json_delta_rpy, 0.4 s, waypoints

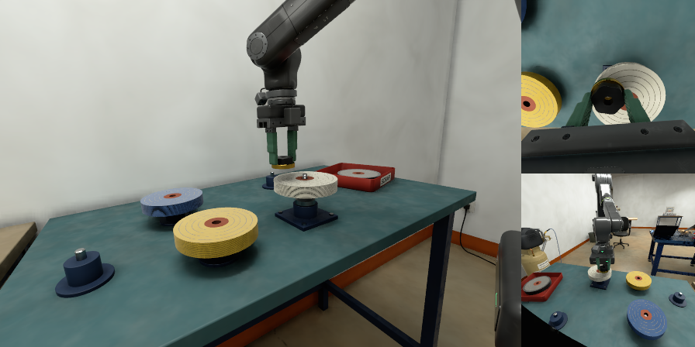R 557 52 153, 1 0 -100, -16 -99 0, 48. Camera 201 490 243, 69 -69 -22, -72 -69 -5

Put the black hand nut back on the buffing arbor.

{"arm": {"position": {"x": -40.7, "y": -30.1, "z": -7.5}, "rotation": {"roll": -0.1, "pitch": 0.2, "yaw": 2.8}, "grip": 0.34}}
